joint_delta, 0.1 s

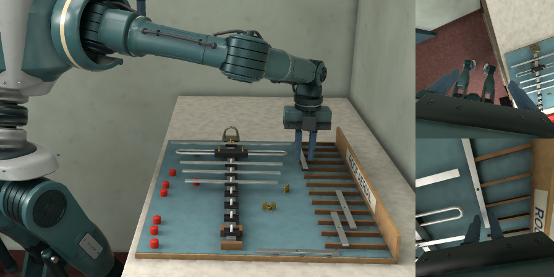R joints 62 76 -78 79 -93 74 -31, 424 -531 48, 0 0 -100, 55 -84 0, 20. L joints 110 14 -81 101 -68 99 -90, 352 -10 337, 0 0 -100, 0 -100 0, 110. Torso joints 385. Base. Camera -775 -1076 564, 77 54 -34, 57 -82 0

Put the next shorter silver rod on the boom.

R491493496492499486499500
